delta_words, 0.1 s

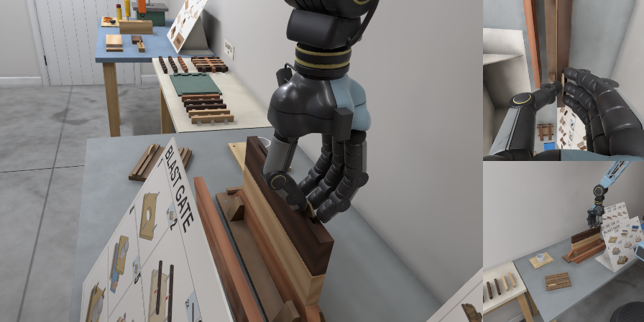R 115 288 416, 9 99 4, 95 -10 29, 1, tips 0 -14 176, 30 9 177, 0 10 178, -30 10 177. Camera 1305, 4 50 86, 100 -8 0

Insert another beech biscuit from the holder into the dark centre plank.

R down 3 close 1t500502499i500500500m500498500r500500500
